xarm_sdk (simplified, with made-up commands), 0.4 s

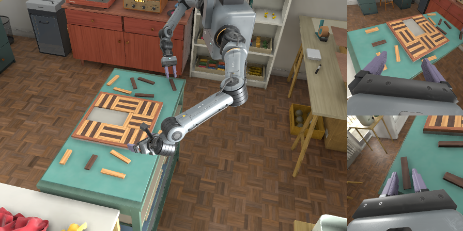R 255 -153 55, -7 79 -60, 100 9 0, 38. L 499 548 215, 41 -71 -57, -87 -50 0, 94. Base. Camera 533 1510 1234, -13 -73 -67, -99 15 4
right.set_servo_cartesian([255.3, -153.3, 55.3, -179.9, -52.8, 94.8])
right.set_gripper_position(347)
left.set_servo_cartesian([499.4, 547.8, 214.7, 179.8, -55.0, -60.0])
left.set_gripper_position(850)
base.move(0.0, 0.0, 0.0)

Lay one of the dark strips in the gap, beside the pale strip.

right.set_servo_cartesian([253.4, -148.6, 32.2, -179.9, -52.8, 94.7])
left.set_servo_cartesian([499.4, 547.9, 214.9, 179.8, -55.0, -60.0])
base.move(0.2, 0.0, 0.0)
